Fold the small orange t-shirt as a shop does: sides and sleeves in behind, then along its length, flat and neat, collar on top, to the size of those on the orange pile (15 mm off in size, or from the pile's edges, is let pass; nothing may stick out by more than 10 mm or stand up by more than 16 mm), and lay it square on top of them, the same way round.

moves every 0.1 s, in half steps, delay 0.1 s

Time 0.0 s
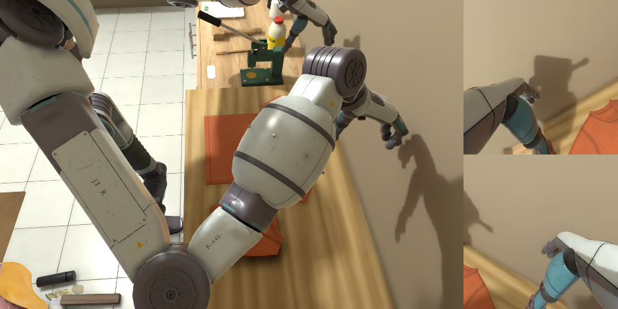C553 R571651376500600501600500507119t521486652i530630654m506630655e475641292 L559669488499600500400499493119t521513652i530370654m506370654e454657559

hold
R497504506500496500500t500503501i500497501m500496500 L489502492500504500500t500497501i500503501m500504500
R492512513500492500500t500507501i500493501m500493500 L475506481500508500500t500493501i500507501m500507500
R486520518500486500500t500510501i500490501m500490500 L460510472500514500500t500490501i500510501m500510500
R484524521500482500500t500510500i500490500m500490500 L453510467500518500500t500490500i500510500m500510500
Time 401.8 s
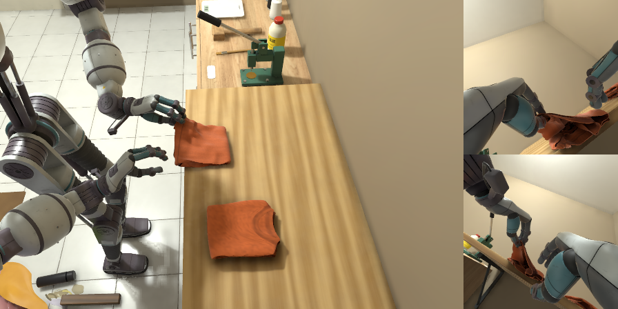C553 R439729416589534531530406517050t522523653i530593655m506594655e337679305 L453713448588544481458590512000t522448651i529429654m505431653e360669562

L510476500499500506500
L508482500499500504500
hold
hold
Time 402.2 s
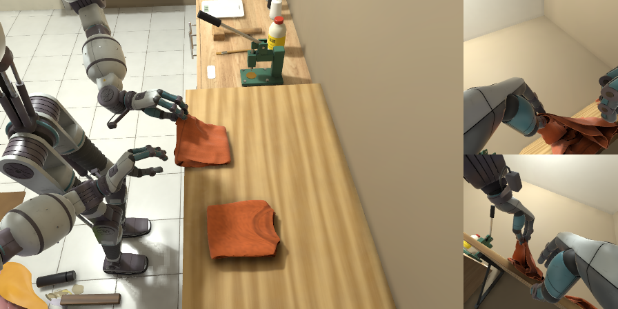C553 R439729416589534531530406517050t522523653i530593655m506594655e337679305 L455708448586548481454588512000t522448651i529429654m506430653e360667564

hold
hold
R503504505500496498500t500502500i500498500m500498500
R508508510503494496500t500504500m500499500
R512506512502494498500t500509498i500494499m500497499
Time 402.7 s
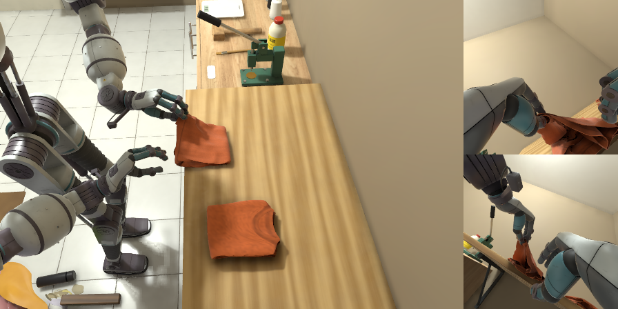C553 R439729416589534531530406517050t522523653i530593655m506594655e338679305 L455708448586547481454588512000t522448651i529429654m506430653e360667564

R512504512502494500500t500501500i500499500m500499500
R512502512502492500500m500499500e511504504
R514500515502492500500e513506505
R514500515502494500500
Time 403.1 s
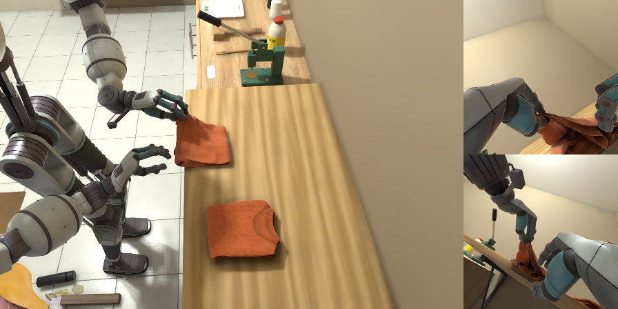C553 R441730419587532537528405517043t522527653i530590654m506591654e341681306 L455708448586547481454588512000t522448651i529429654m506430653e360667564

R512504512502494502500 L498502500500500502500
R516498511
R518500512
R518500514500500500500
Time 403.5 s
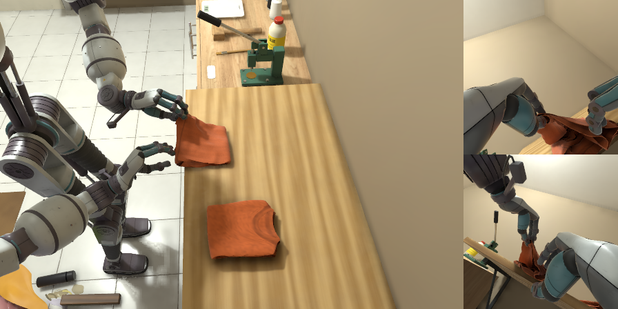C553 R444730423586532540527405517044t522526653i530590655m506591654e345682307 L455708448586548481454588511000t522448651i529429654m506430653e360667564

R520498514
R520494512
R519492510
R513490507
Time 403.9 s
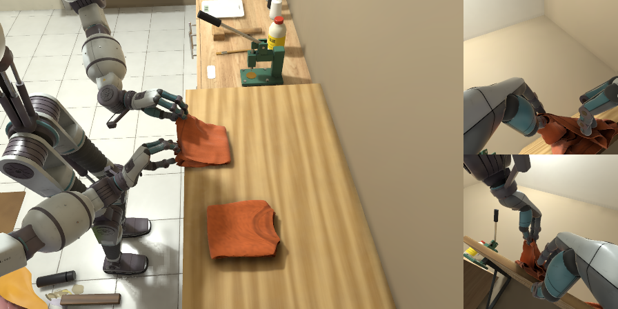C553 R448730425586532540527405517044t522526653i530590655m506591654e347684309 L455708448586548481453588511000t522448651i529429654m506430653e360667564

R505486505
R502480502
R500476500
R502476500
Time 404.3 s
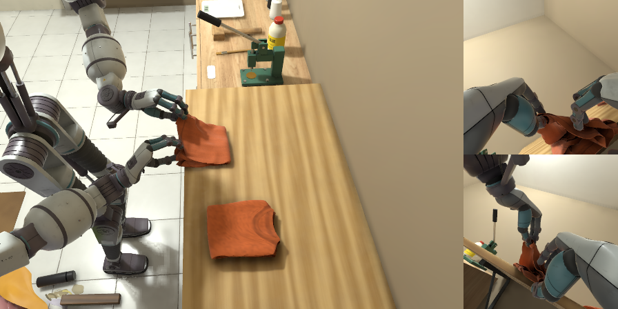C553 R451727427586532540527405517044t522526653i530590655m506591654e348684309 L455708448586548481453588511000t522448651i529429654m506430653e360667564

R502478500
R502476500
R500478500
Re492498500
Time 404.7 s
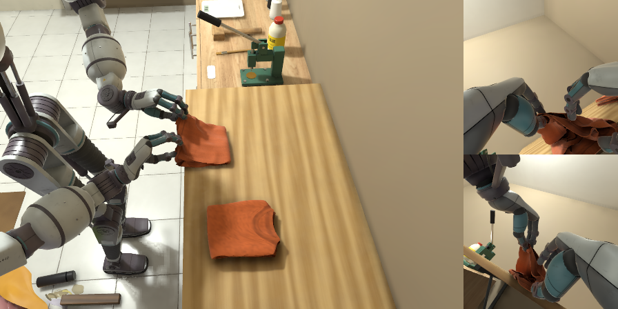C553 R451721427586532540528405517044t522526653i530590655m506591654e347683307 L455708448586548481453588511000t522448651i529429654m506430653e360667564

hold
R500500500
R500500500
hold
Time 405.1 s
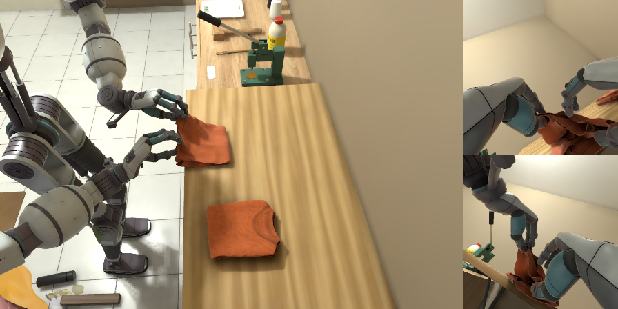C553 R451720427586532540527405517044t522526653i530590655m506591654e346683307 L455708448586548481453588511000t522448651i529429654m506430653e360667564

R504498501t500502500i500498500m500497500
R508498500t500507499i500496500m500498500
R511496498t501513497i500492498m500496499
R511494498502500500500t501516497i500490498m500496499
R513492498t500508498i500495499
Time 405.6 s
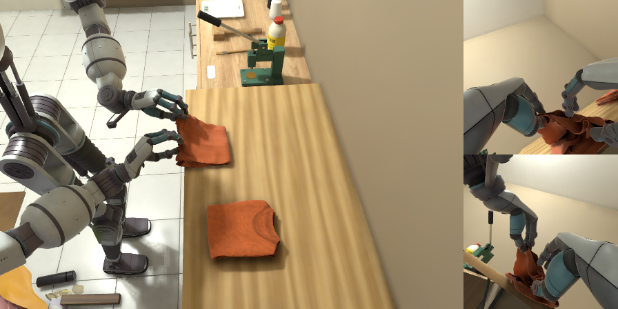C553 R452719426586532540527405517034t522533652i530586654m506588654e347683307 L455708448586548481453588511000t522448651i529429654m506430653e360667564

R513492496t500500501i500500501
R513490494t499496502
R511490494t499495502m500499501
R510492492
